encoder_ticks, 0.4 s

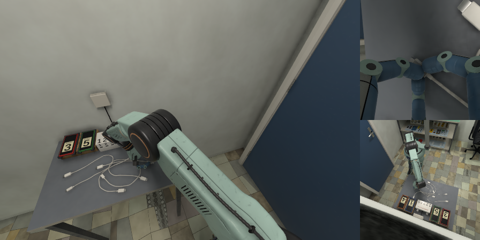R joints -31 56 69 -19 77 -20, 459 211 28, -25 -45 -86, 42 75 -51, 5, tips 0 -3 129, 13 4 132, -13 5 132. Torso joints 279. Base. Camera 50 184 713, 68 -23 -70, -32 -95 0
1699,2686,2830,1828,2926,1815,5,0,-3,129,13,4,132,-13,5,132,279,0,0,2048

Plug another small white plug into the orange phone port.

1696,2674,2839,1821,2927,1804,0,0,-2,129,4,3,127,-5,3,127,279,0,0,2048
